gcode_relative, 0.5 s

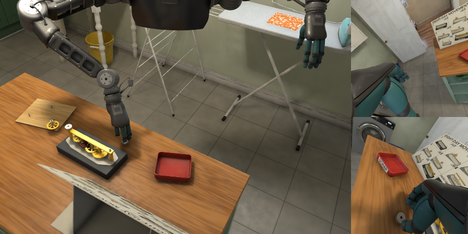R 485 -153 56, 0 0 -100, 91 41 0, 34, tips 14 22 124, 24 72 125, 6 71 125, -10 40 66. L 381 467 377, 0 0 -100, -100 0 0, 96, tips 15 12 123, 21 -106 124, 4 -106 125, -13 -107 122. Base. Camera 1291 45 906, -73 0 -68, -3 100 3

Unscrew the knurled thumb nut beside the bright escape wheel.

T1 G91 G1 X1.8 Y-22.1 Z61.6 A0.1 B0.0 C-30.1 S35.9
T1 M100 (thumb) 0.8 -1.0 0.0
T1 M100 (index) 0.0 1.1 0.0
T1 M100 (middle) 0.0 0.9 0.0
